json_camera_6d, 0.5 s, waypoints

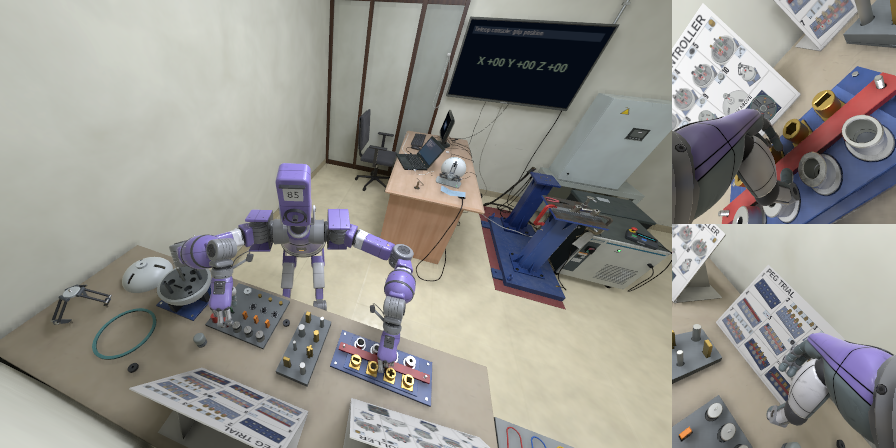R -350 297 807, -5 77 63, 5 63 -77, 54, tips 15 13 124, 24 81 125, 6 81 125, -10 40 66. L 182 515 907, 11 81 58, 34 -58 74, 18, tips 18 -24 107, 18 -70 108, 6 -45 62, -10 -43 56. Base. Camera 1000, 6 -77 -63
{"right": {"position": [-0.350, 0.297, 0.807], "rotation": [0.997, 0.007, 0.077, 0.055, 0.635, -0.771], "gripper": 0.054, "thumb": [0.015, 0.013, 0.124], "index": [0.024, 0.081, 0.125], "middle": [0.006, 0.081, 0.125], "ring": [-0.010, 0.040, 0.066]}, "left": {"position": [0.182, 0.515, 0.907], "rotation": [-0.933, -0.113, 0.342, 0.342, -0.579, 0.741], "gripper": 0.018, "thumb": [0.018, -0.024, 0.107], "index": [0.018, -0.070, 0.108], "middle": [0.006, -0.045, 0.062], "ring": [-0.010, -0.043, 0.056]}, "base": [0.000, 0.000, 0.000]}

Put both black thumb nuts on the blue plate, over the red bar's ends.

{"right": {"position": [-0.350, 0.297, 0.807], "rotation": [0.997, 0.007, 0.077, 0.055, 0.634, -0.771], "gripper": 0.054, "thumb": [0.015, 0.012, 0.124], "index": [0.024, 0.081, 0.125], "middle": [0.006, 0.082, 0.125], "ring": [-0.010, 0.041, 0.065]}, "left": {"position": [0.098, 0.368, 0.855], "rotation": [-0.995, -0.053, 0.083, 0.098, -0.620, 0.779], "gripper": 0.028, "thumb": [0.016, -0.017, 0.107], "index": [0.016, -0.077, 0.107], "middle": [0.006, -0.043, 0.074], "ring": [-0.010, -0.041, 0.066]}, "base": [0.000, 0.000, 0.000]}
